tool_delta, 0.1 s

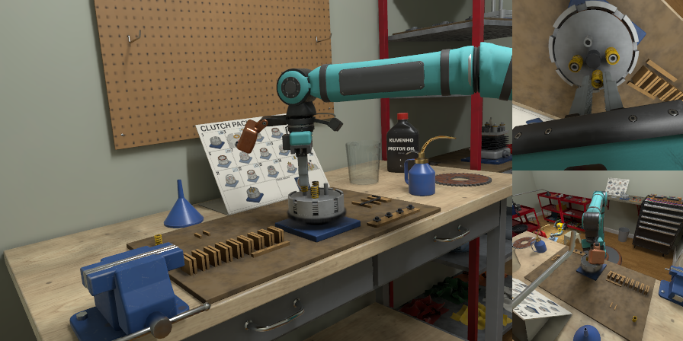R 99 227 1021, 0 100 0, -16 0 -99, 17. Camera 361, -1 19 98, 100 8 0

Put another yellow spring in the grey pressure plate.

R500500507500500500483
